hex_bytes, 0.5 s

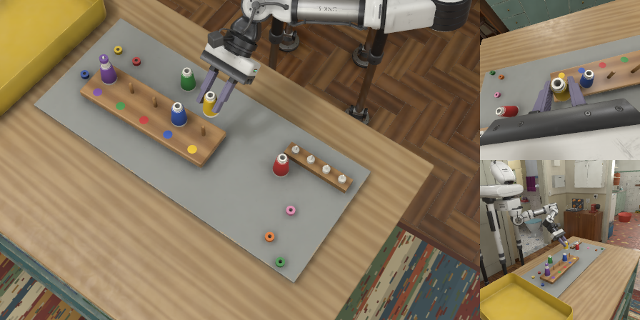R -47 1184 724, -45 63 -63, -81 0 58, 30. Camera 1319, 1 90 45, 100 -1 0

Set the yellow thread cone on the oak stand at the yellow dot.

8348009CD800800800FF8
